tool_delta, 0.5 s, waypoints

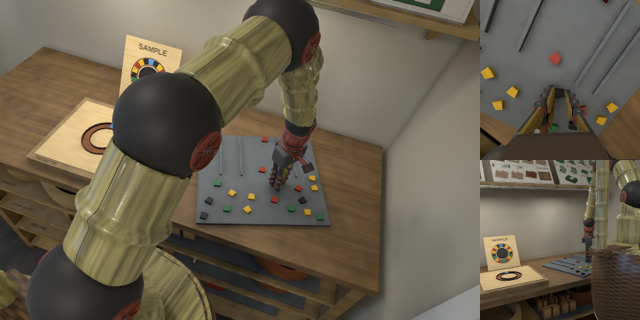R 227 852 631, 0 100 0, 81 -1 58, 21. Base. Camera 1768, 9 76 64, 99 -11 0

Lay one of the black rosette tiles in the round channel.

R509494479500501504496
